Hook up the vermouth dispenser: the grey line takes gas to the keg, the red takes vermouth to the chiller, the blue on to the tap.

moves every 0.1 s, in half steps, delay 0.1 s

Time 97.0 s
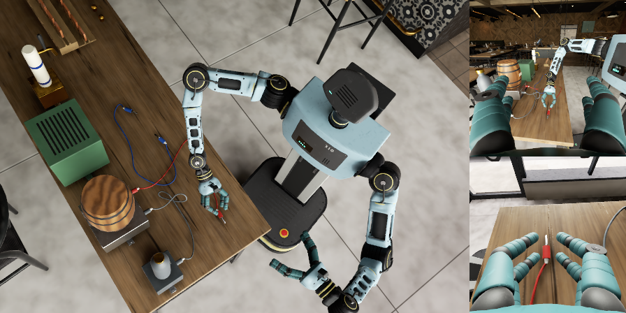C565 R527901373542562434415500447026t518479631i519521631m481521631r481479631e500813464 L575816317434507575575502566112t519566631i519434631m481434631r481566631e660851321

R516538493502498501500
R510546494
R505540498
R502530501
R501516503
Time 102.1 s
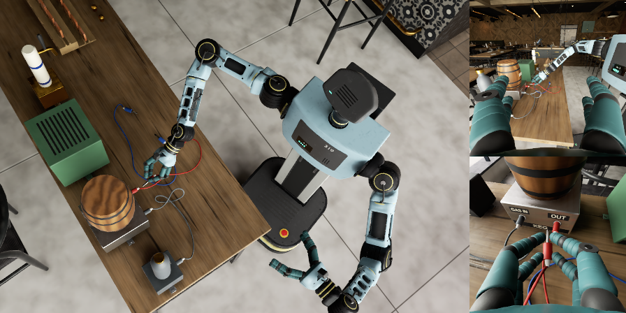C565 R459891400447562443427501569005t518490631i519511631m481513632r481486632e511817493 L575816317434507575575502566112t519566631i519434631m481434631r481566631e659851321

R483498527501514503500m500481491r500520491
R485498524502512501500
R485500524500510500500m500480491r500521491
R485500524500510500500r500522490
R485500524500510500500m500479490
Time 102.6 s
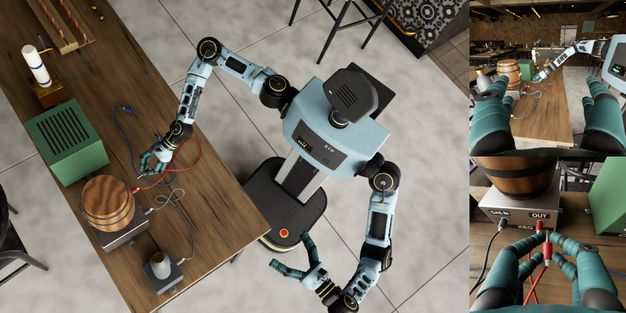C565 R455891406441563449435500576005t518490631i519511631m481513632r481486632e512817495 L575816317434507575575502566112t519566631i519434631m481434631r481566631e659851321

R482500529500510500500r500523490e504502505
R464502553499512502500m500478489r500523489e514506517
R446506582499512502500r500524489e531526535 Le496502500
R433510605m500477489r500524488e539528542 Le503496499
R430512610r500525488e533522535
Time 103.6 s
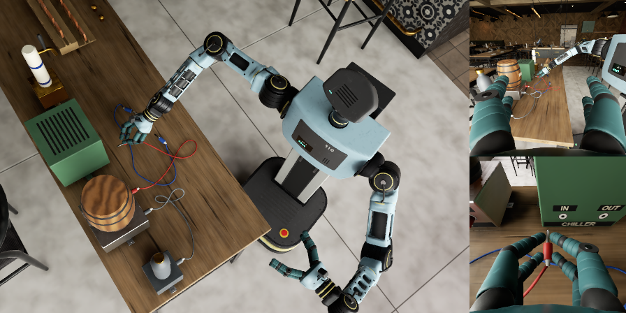C565 R431897441436562454442500581005t518490631i519511631m481513632r481487632e519819502 L575816317434507575575502566112t519566631i519434631m481434631r481566631e660851321

R462520523r500528486
R478510506m500473486r500528485
hold
Rm500472486r500529485
Rm500472485r500529484
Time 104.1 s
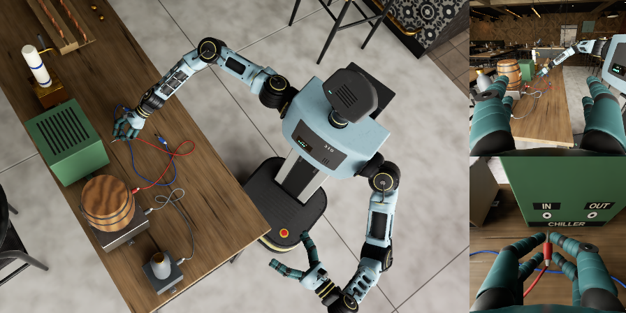C565 R424901445436562455442500581005t518490631i519511631m481513632r481487632e513818496 L575816317434507575575502566112t519566631i519434631m481434631r481566631e660851321

Rm500471485r500530484
hold
Rm500470484r500531483
R503496499
R504496497m500470483r500531482
Rm500469483r500532482
hold
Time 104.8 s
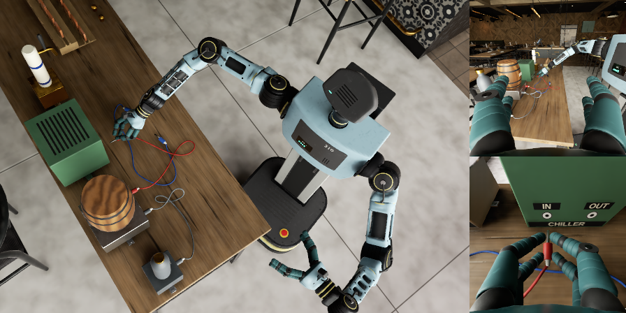C565 R424900445436562455442500582005t518490631i519511631m481513632r481487632e514818497 L575816317434507575575502566112t519566631i519434631m481434631r481566631e660851321

Rm500468482r500532481
Rr500533481
hold
R499498497m500467481r500534480
R490498492
R484496487500502500500m500466480r500534479
R482496483
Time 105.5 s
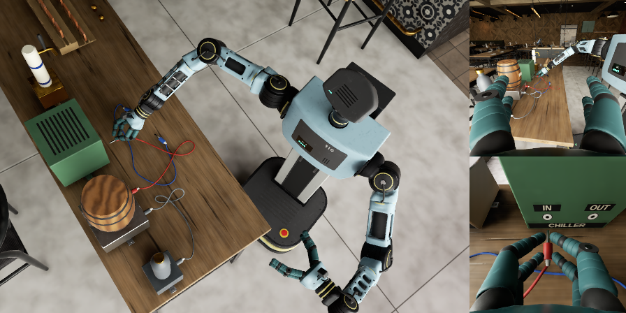C565 R423900444436562455442500582005t518490631i519511631m481513632r481487632e513818496 L575816317434507575575502566112t519566631i519434631m481434631r481566631e660851321

R484496484503502499500m500465480r500535479
R484496487m500465479r500535478
R484496487501500498500e486500472
R486496488m500464478r500536477
R488498489
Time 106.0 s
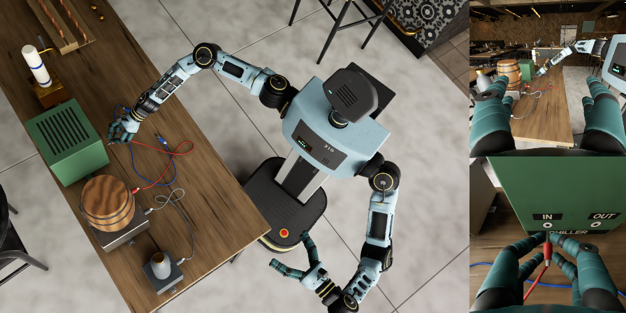C565 R419900441436563456443500582005t518490631i519511631m481513632r481487632e509817490 L575816317434507575575502566112t519566631i519434631m481434631r481566631e660851321

R487496491
R489496491m500463477r500537476
R490496492
R495496493
R497496496
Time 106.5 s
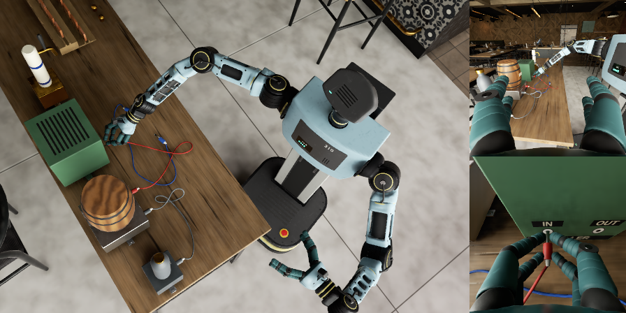C565 R416900439437564456443500582005t518490631i519511631m481513632r481487632e507817486 L575816317434507575575502566112t519566631i519434631m481434631r481566631e660851321

hold
Rm500463476r500537475
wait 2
R500498500
R497498496
R494498494m500463475
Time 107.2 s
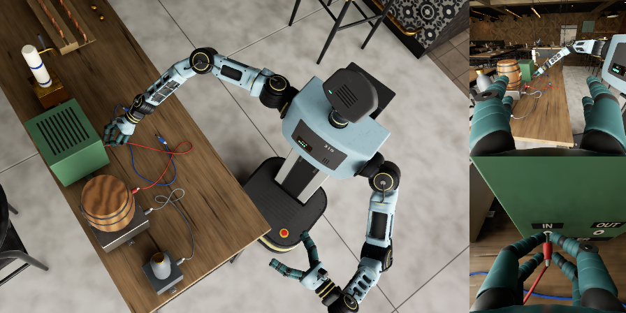C565 R415900438437563456443500582005t518490631i519511631m481513632r481487632e506817485 L575816317434507575575502566112t519566631i519434631m481434631r481566631e660851321

R492498493
R490498492
R490498490
R491500488498500503500
R492500489493500508500
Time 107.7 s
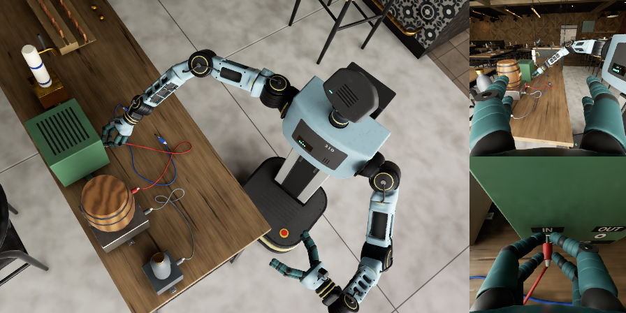C565 R414900437437564456443500582005t518490631i519511631m481513632r481487632e505818482 L575816317434507575575502566112t519566631i519434631m481434631r481566631e660851321

R496500491490500515500
R493500492484498521500
R490498492481498526500m500462475
R489498491478500531500
R489500491476502535500
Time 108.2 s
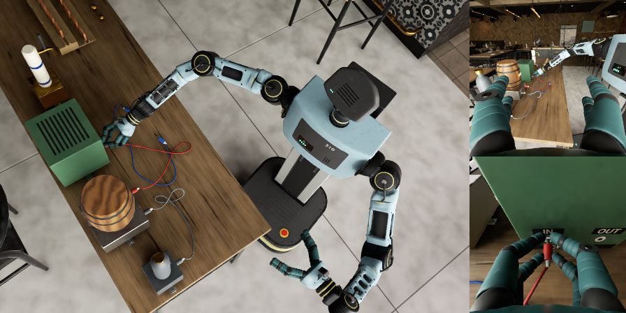C565 R413900437430551450442501582005t518490631i519511631m481513632r481488631e507824485 L575816318434507575575502566112t519566631i519434631m481434631r481566631e659851321

R489500491475502537500
R490502492477502533500
R489502491481500526500
R487500491486500517500
hold
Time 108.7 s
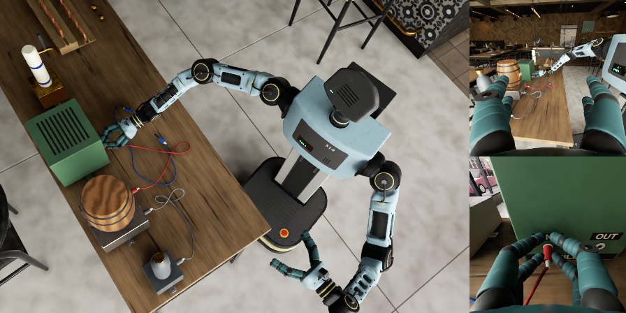C565 R412900436421527445443500582005t518490631i519511631m481513632r481488631e508832483 L576816317434507575575502566112t519566631i519434631m481434631r481566631e659851321

R490500490
hold
Rr500537476
hold
R492500493
R497500496
R503500499
R505500503r500536477
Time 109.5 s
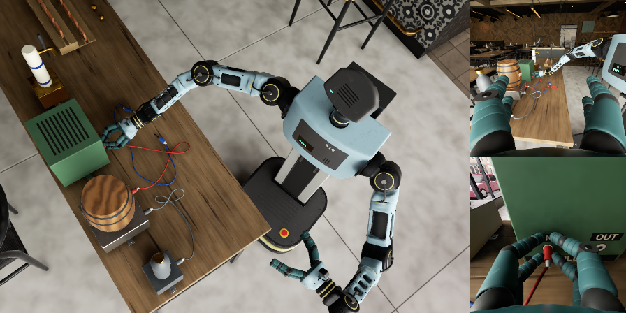C565 R412900436421525444443501582005t518490631i519511631m481513632r481488631e508833482 L575816317434507575575502566112t519566631i519434631m481434631r481566631e659851321

R507500504
R508500502
Rt500506500i500496501m500484494r500515494
Ri500496500m500495498r500505498
R504498500i500496500m500497499r500502499
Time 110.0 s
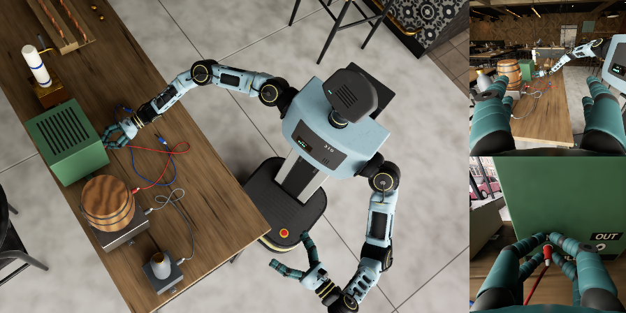C565 R412900436420524444443501582001t518492631i519509631m481514632r481487632e508833483 L575816317434507575575502566112t519566631i519434631m481434631r481566631e660851321

R503500499t500502499i500497499m500494498r500505498
Rt500502498i500496498m500492497r500507497
Rt500496499i500502499m500496498r500502498
R502498501t500488500i500509500m500503499r500496499
Rt500485500i500513500m500506499r500493499
Rm500506499r500493500
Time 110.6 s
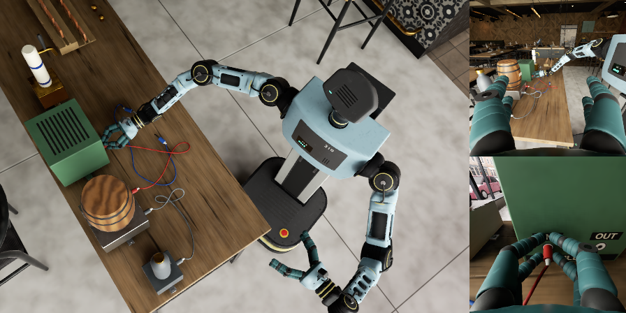C565 R412900436420524444443501582008t518488631i519512631m481516632r481484631e508833483 L575816317434507575575502566112t519566631i519434631m481434631r481566631e660851321

hold
R503498499r500498500
hold
hold
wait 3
Re508512507
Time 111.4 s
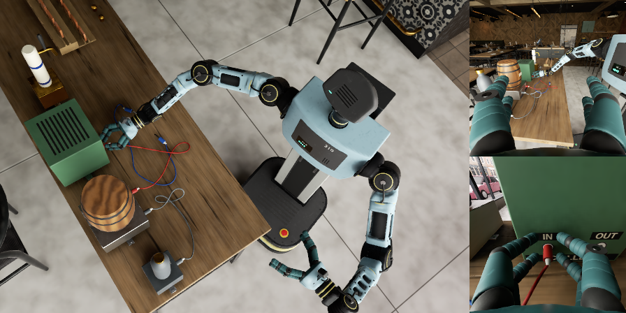C565 R412900436420523444443501582026t518479631i519521631m481521631r481479631e508833483 L575816317434507575575502566112t519566631i519434631m481434631r481566631e660851321

Re514520512
Re516524516
Re516524513
Re517524511
Re517526510
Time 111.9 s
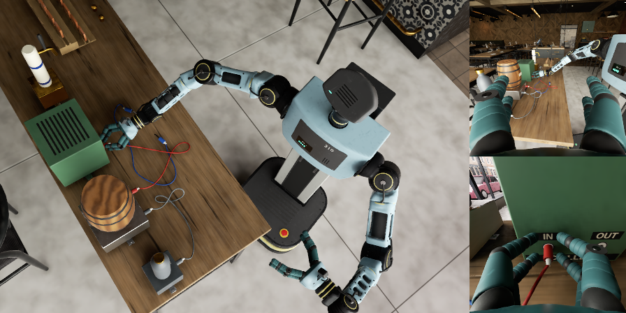C565 R412900436420524444443501582026t518479631i519521631m481521631r481479631e511836485 L575816317434507575575502566112t519566631i519434631m481434631r481566631e660851321

Re517528510
Re520530509
R503496499e521532507
Re520534504
Re521534503
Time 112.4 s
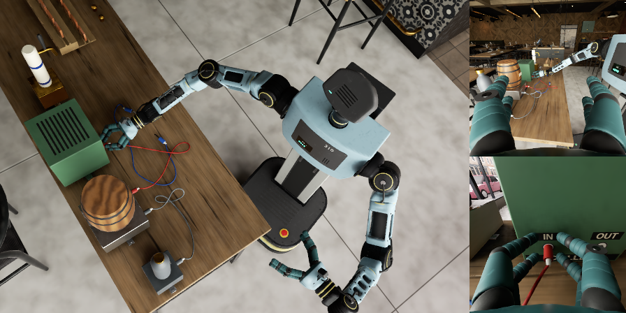C565 R412900436421524444443501582026t518479631i519521631m481521631r481479631e515842488 L575816317434507575575502566112t519566631i519434631m481434631r481566631e660851321

Re521534500
Re520532497
R506490506
R511474513
R518450521500502500500e525486546
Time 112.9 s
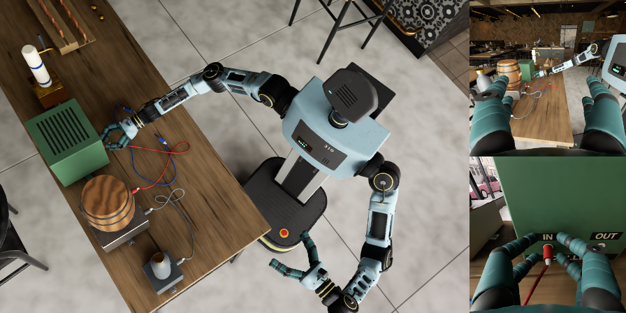C565 R413899437420524444443501582026t518479631i519521631m481521631r481479631e520848488 L575816317434507575575502566112t519566631i519434631m481434631r481566631e660851321

R525428537501506498500
R531422540502514497500
R533434535505524496500
R534454526507534492500
R537470520506540490500
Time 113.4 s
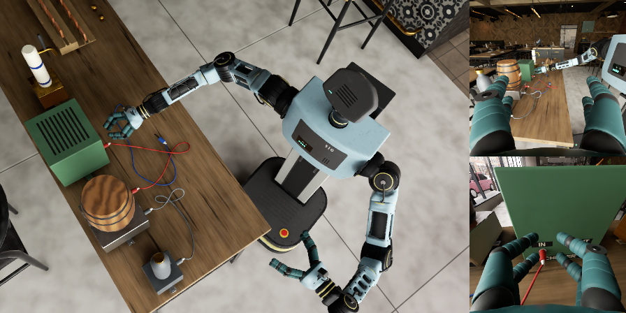C565 R418886444416527453452500587026t518479631i519521631m481521631r481479631e529847500 L575816317434507575575502566112t519566631i519434631m481434631r481566631e660851321

R541480516504542489500
R549486511504542489500
R555488508504542489500
R562490504502542488500
R568492501501542487500e553554420
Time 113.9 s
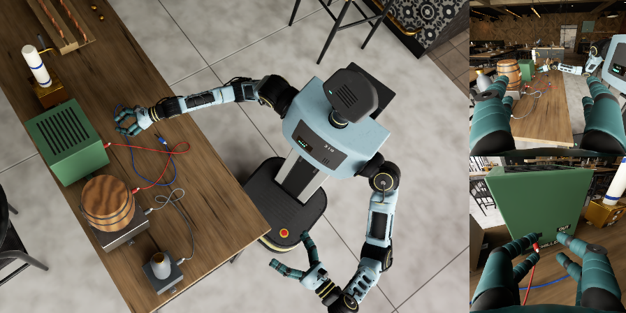C565 R428882448409537482481500598026t518479631i519521631m481522631r481479631e547869489 L575816317434507575575502566112t519566631i519434631m481434631r481566631e660851321

R574496498501542487500e552544423
R581496494501544487500e551536425
R586498493499544486500
R592498491499542486500
R595498489497542485500
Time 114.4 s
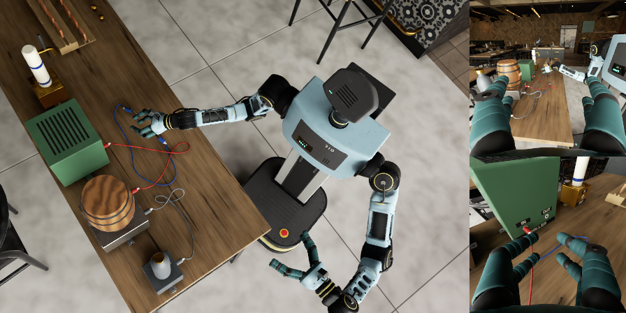C565 R445882449412547512514500599026t518479631i519521631m481522631r481479631e560879473 L575816317434507575575502566112t519566631i519434631m481434631r481566631e660851321

R598500488496542486500
R596500487496542486500e545508436
R596500487495542488500e540504440
R592500487493542487500e534502443
R587502487493540487500
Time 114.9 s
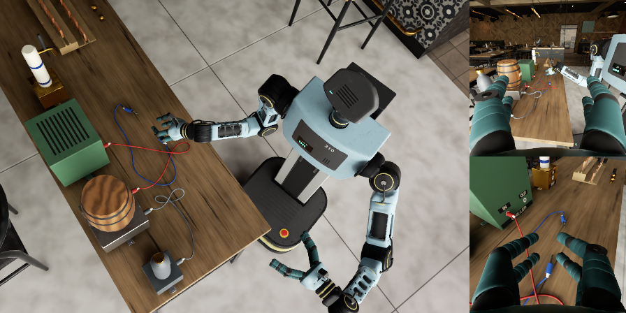C565 R467882448425555537544500590026t518479631i519521631m481522631r481479631e571881459 L575816317434507575575502566112t519566631i519434631m481434631r481566631e660851321

R578502486492534489500
R567502487494528490500
R552500488495520493500e516496479
R535500490497512496500e505500496
R518500492e498500503
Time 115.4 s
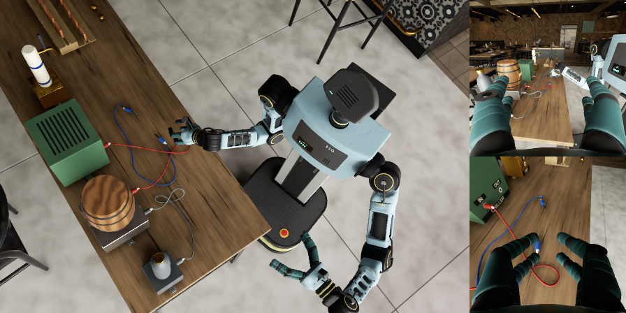C565 R483883447439562550563500577026t518479631i519521631m481522631r481479631e578881451 L575816317434507575575502566112t519566631i519434631m481434631r481566631e660851321

R507500495498502499500
R501500498
hold
hold
hold
hold
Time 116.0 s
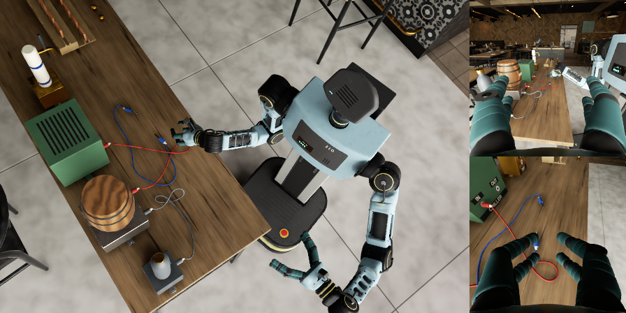C565 R484883446441563550565500576026t518479631i519521631m481522631r481479631e578881451 L575816317434507575575502566112t519566631i519434631m481434631r481566631e660851321

R499502502
hold
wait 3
Re489502512
Re480504523
hold
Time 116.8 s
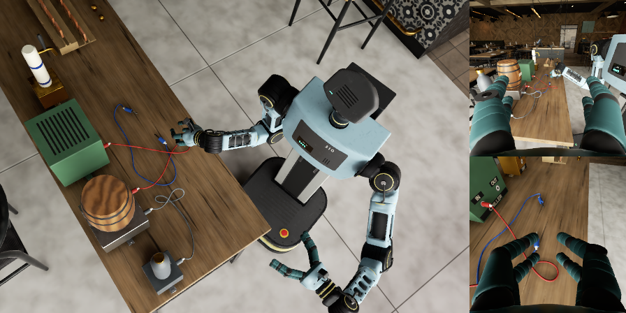C565 R484883446441563550564500576026t518479631i519521631m481522631r481479631e578881452 L575816317434507575575502566112t519566631i519434631m481434631r481566631e660851321

hold
hold
hold
B500496502
B499485508
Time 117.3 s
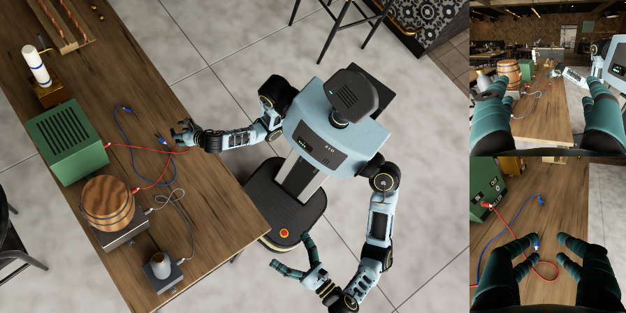C565 R484883446441563550564500576026t518479631i519521631m481522631r481479631e576881454 L575816317434507575575502566112t519566631i519434631m481434631r481566631e660851321

B499470517
B499457523
B499453525
R495502504 B499458522
B500471516
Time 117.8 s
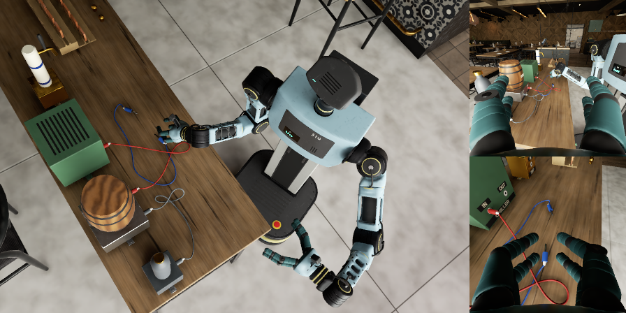C565 R468884449437563546559500581026t518479631i519521631m481522631r481479631e562881462 L568816327429507570571502571112t519566631i519434631m481434631r481566631e654851334

hold
hold
hold
hold
hold
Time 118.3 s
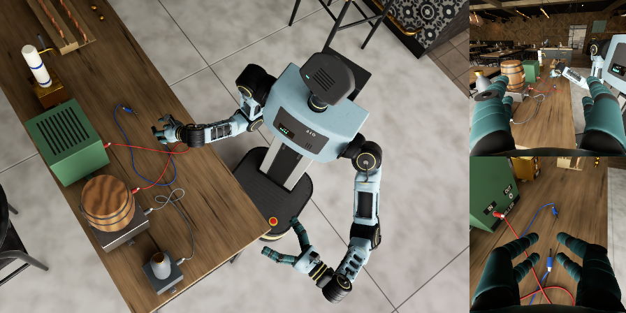C565 R466883448436562545557500582026t518479631i519521631m481522631r481479631e556881465 L568817327428506569569502572112t519566631i519434631m481434631r481566631e651851340

hold
hold
hold
hold
hold
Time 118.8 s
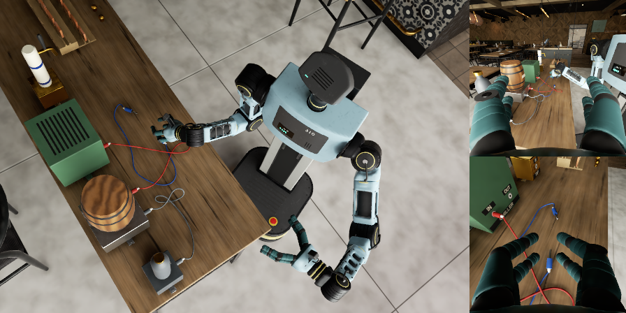C565 R465883449436563545557500582026t518479631i519521631m481522631r481479631e556881465 L567816328428507569569502572112t519566631i519434631m481434631r481566631e651851340

hold
R504514500
R508530498
R514550496500504500500
R515562497500508500500
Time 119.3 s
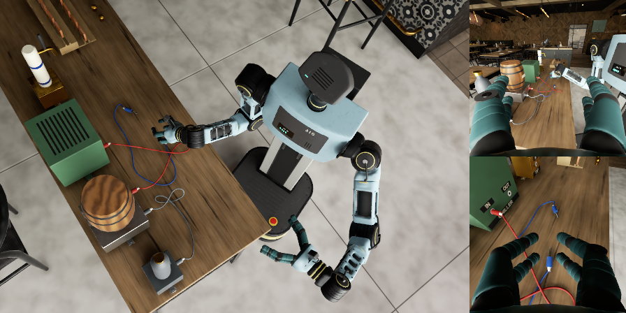C565 R466886448436563545557500582026t518479631i519521631m481522631r481479631e557881465 L567816328428507569569502572112t519566631i519434631m481434631r481566631e651851340

R515564497498512499500
R513560498498514499500e509498496
R508546498
R504534500500506500500
R503520502
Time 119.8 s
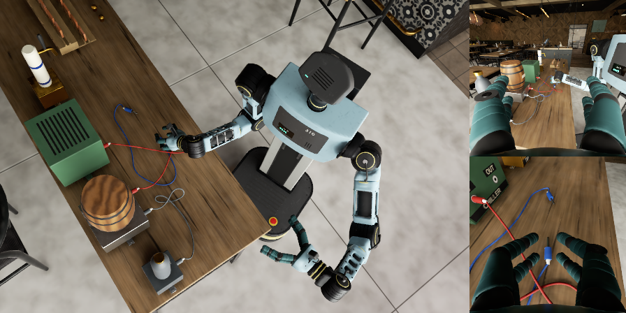C565 R468899447440563550564500577026t518479631i519521631m481522631r481479631e561881465 L567816328428507569569502572112t519566631i519434631m481434631r481566631e651851340

hold
hold
hold
R493512505498500499500
R487526511
R487540511
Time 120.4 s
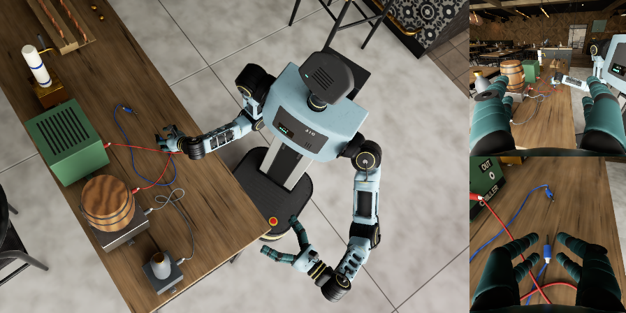C565 R469901447441563550564500576026t518479631i519521631m481522631r481479631e561880465 L567816328428507569569502572112t519566631i519434631m481434631r481566631e651851340

R492544510
R497540505
R501530503
hold
R502506501
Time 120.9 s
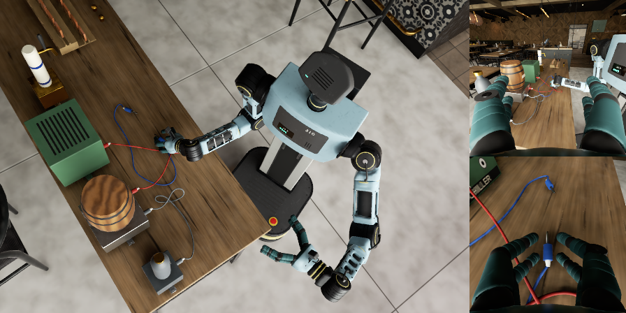C565 R467910449441563550565500576026t518479631i519521631m481522631r481479631e561881466 L567816328428507569569502572112t519566631i519434631m481434631r481566631e651851340

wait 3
R499500502
Rt500504500i500496500m500495500r500505500
hold
Rt500504500i500496500
R501502503t500504500i500496500m500495500r500505500
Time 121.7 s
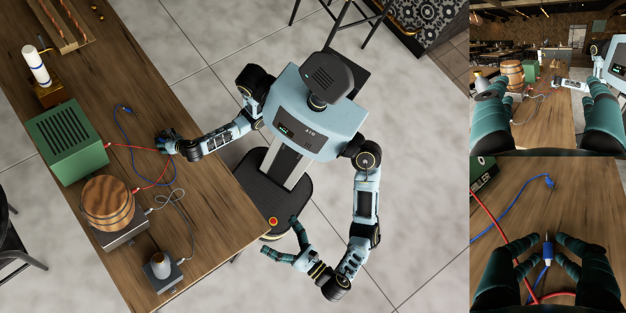C565 R467911449441563550564500576021t518482631i519519631m481519631r481481631e561880466 L567816328428507569569502572112t519566631i519434631m481434631r481566631e651851340

Rt500504500i500496500m500495500r500505500
Rt500504500i500496500r500505500
Rt500504500i500496500m500499500r500502500
Rt500504500i500496500m500500499r500500499
Rt500504500i500496500
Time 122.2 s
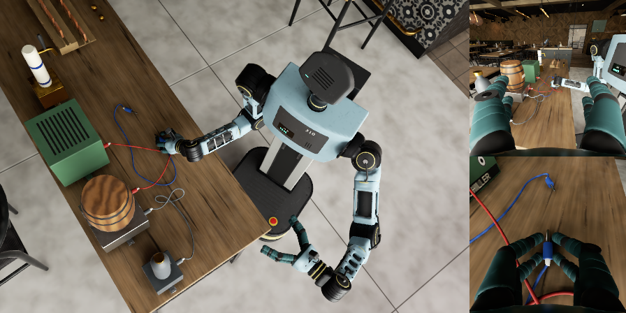C565 R467911449441563550564500576010t518487631i519513631m481515631r481484632e561880466 L568816328428507569569502572112t519566631i519434631m481434631r481566631e651851340

Rt500504500i500496500
Rt500504500i500496500
Rt500504500i500496500m500501500r500499500
Rt501500500i500499500m500499500r500501500
Rt500506497i500489495m500488496r500512496
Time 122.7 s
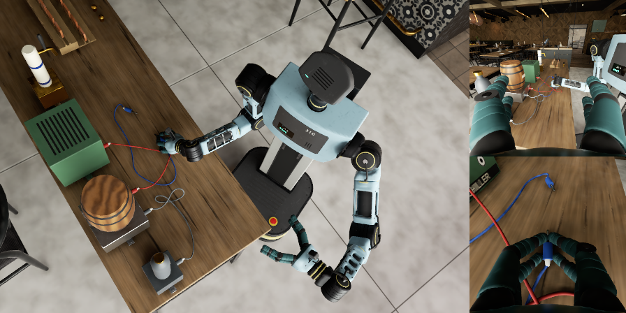C565 R467911449441563550565500576000t518493631i519508631m481515630r481484631e561880466 L567816328428507569569502572112t519566631i519434631m481434631r481566631e651851340

Rt500516490i500474484m500473486r500527486
Rt500525482i500463470m500461473r500540473
Rt500520487i500470477m500467479r500534479
Rt500513492i500478485m500476487r500526486
Rt500506497i500487492m500484493r500517493
Rt500500499i500497498m500494498r500507498
Rt500497501i500503500m500499500r500502500
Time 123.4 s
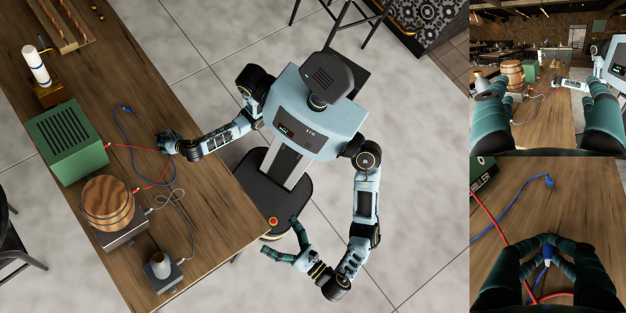C565 R467911449441563550565500576000t519494629i519505629m481513630r481486630e561880466 L568816328428507569569502572112t519566631i519434631m481434631r481566631e651851340

R499500502m500498499r500503499
Rr500503499
Rt500504498i500493496m500489496r500511496
Rt500516491i500476485m500472485r500527485
Rt500525482i500465471m500460471r500540471
Rt500519487i500472478m500465477r500535477
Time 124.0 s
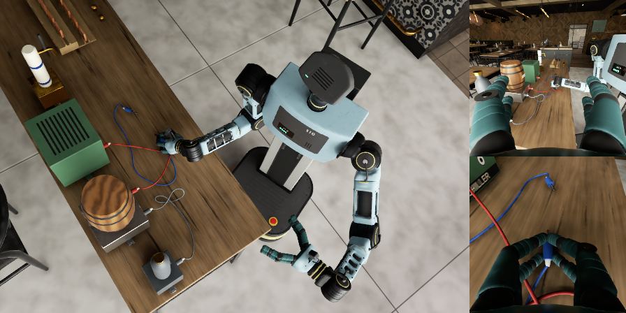C565 R467911449441563550564500576000t519494629i519505628m481514630r481486630e561880466 L567816328428507569569502572112t519566631i519434631m481434631r481566631e651851340

Rt500513492i500480487m500473485r500527485
Rt500506497i500489494m500482492r500518492
Rt500499500i500498499m500491497r500509497
Rt500495502i500505502m500498499r500502499
Ri500505502m500498499r500502499
hold
Rt500511495i500486492m500480491r500520491
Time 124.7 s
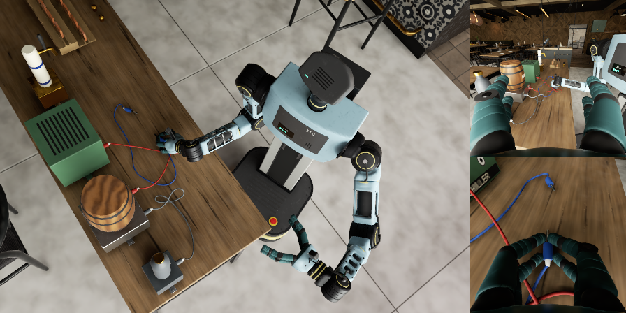C565 R467911449441563550564500576002t519490630i519508629m481515630r481485630e561880466 L567816328428507569569502572112t519566631i519434631m481434631r481566631e651851340

Rt500522487i500470479m500466479r500534479
Rt500526482i500465470m500459469r500541469
Rt500519488i500473480m500466477r500535477
Rt500512493i500481488m500473485r500527485
Rt500506497i500490494m500482491r500519491
Rt500499500i500499499m500491496r500509496
Rt500495503i500507503m500498500r500502500
Rt500495502
Ri500505502m500497499
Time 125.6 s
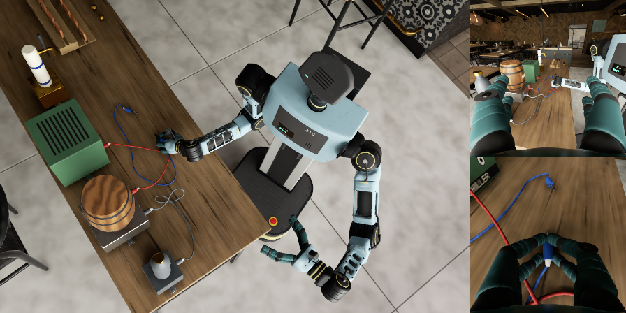C565 R467911449441563550564500576000t519491629i519507628m481515630r481485630e561880466 L567816328428507569569502572112t519566631i519434631m481434631r481566631e651851340

Rt500510495i500486492m500480491r500520491
Rt500523487i500469478m500465478r500534478
Rt500527482i500464470m500459469r500541469
Rt500521486i500471477m500462473r500538473
Rt500515491i500479485m500469481r500531481
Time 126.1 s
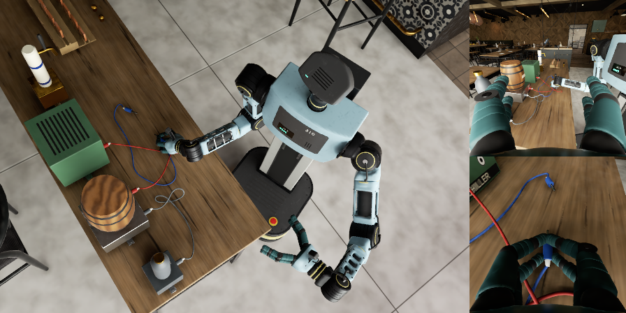C565 R467911449441563550564500576000t519494627i519504626m481513630r481486630e561880466 L567816328428507569569502572112t519566631i519434631m481434631r481566631e651851340

Rt500508496i500487492m500477488r500523488
Rt500502499i500495498m500486494r500514494
Rt500496502i500505502m500496498r500505498
Rt500494502i500507503m500498499r500502499
hold
Rt500503499i500496498m500489496r500510496
Rt500517491i500477486m500473485r500527485
Rt500527483i500464472m500460472r500540472
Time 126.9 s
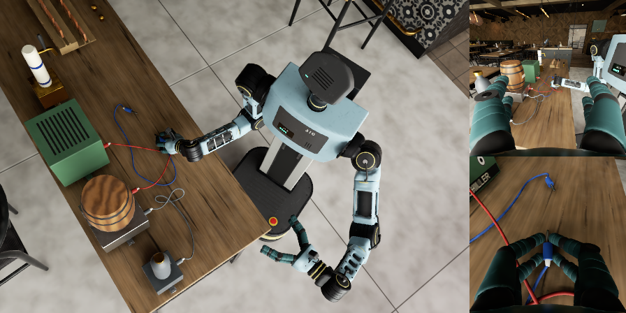C565 R467911449441563550564500576001t519491629i519507627m481514630r481486630e561880466 L567816328428507569569502572112t519566631i519434631m481434631r481566631e651851340

Rm500460470r500541470
Rt500517490i500476483m500467479r500534479
Rt500511494i500484490m500474486r500526486
R495498504t500505498i500493496m500482492r500518492
R480490516t500498501i500502501m500492497r500508497
R458480530t500494503i500508504m500498500r500502500e468506508
R430466539i500507503m500498499e445508508
R409458545499496502500t500499501i500503501m500495498r500505498e430508507
